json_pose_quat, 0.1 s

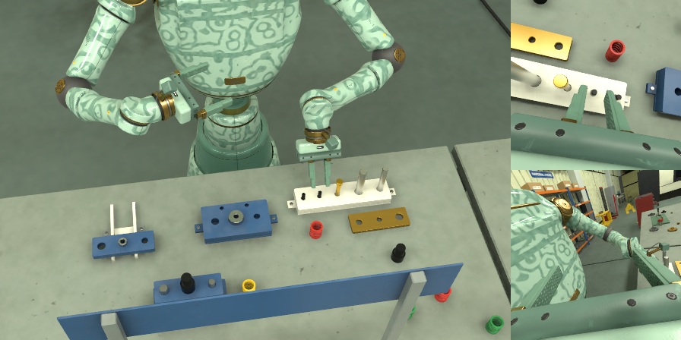R 331 -67 368, -41 91 -7, 91 40 -9, 110. L 452 190 79, 57 1 -82, 1 -100 0, 28. Base. Camera 1407 -120 1528, -57 8 -82, 14 99 0
{"right": {"position": [0.331, -0.067, 0.368], "rotation": [0.588, -0.426, -0.595, -0.345], "gripper": 0.110}, "left": {"position": [0.452, 0.190, 0.079], "rotation": [0.001, -0.954, -0.007, -0.299], "gripper": 0.028}, "base": [0.000, 0.000, 0.000]}

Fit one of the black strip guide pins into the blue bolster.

{"right": {"position": [0.332, -0.067, 0.368]}, "left": {"position": [0.464, 0.190, 0.057], "rotation": [0.002, -0.954, -0.007, -0.298]}}
